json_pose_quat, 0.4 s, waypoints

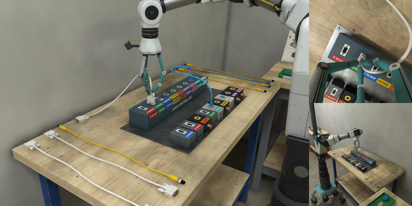R 575 -112 134, 0 0 -100, 0 -100 0, 8, tips 0 -10 200, 9 5 200, -9 6 200. Base. Camera -15 709 532, 52 -75 -41, -82 -57 0
{"arm": {"position": [0.575, -0.112, 0.134], "rotation": [0.000, 1.000, -0.001, 0.000], "gripper": 0.008, "thumb": [0.000, -0.010, 0.200], "index": [0.009, 0.005, 0.200], "middle": [-0.009, 0.006, 0.200]}, "base": [0.000, 0.000, 0.000]}

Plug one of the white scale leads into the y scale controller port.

{"arm": {"position": [0.573, -0.110, 0.126], "gripper": 0.007, "thumb": [0.000, -0.009, 0.200], "middle": [-0.008, 0.005, 0.200]}}
